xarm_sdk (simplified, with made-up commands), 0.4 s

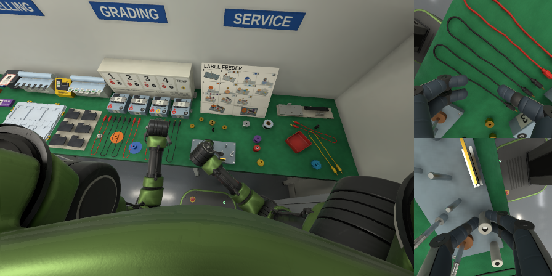R 353 34 42, 0 1 -100, -98 20 0, 10, tips 0 -14 146, 12 12 146, -12 14 147. L 428 270 71, 0 -1 -100, 85 53 -1, 43, tips 0 30 129, 12 -30 130, -12 -30 130. Base. Camera 92 6 843, 42 4 -91, 10 -100 0
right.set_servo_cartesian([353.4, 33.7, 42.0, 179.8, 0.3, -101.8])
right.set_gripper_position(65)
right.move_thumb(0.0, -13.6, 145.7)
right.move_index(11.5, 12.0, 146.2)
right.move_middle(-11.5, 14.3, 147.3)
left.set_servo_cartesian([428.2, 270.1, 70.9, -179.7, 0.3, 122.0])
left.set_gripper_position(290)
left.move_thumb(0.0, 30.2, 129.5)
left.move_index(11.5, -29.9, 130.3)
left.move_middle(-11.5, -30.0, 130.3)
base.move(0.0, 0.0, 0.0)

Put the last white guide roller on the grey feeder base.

right.set_servo_cartesian([355.7, 32.1, 69.7, 179.8, 0.2, -101.8])
right.set_gripper_position(116)
right.move_thumb(0.0, -18.0, 146.0)
right.move_index(11.5, 16.6, 146.7)
right.move_middle(-11.5, 18.7, 147.7)
left.set_servo_cartesian([440.3, 363.2, 54.7, -180.2, 0.3, 132.0])
left.set_gripper_position(238)
left.move_thumb(0.0, 26.1, 128.4)
left.move_index(11.5, -28.1, 129.8)
left.move_middle(-11.5, -28.2, 129.8)
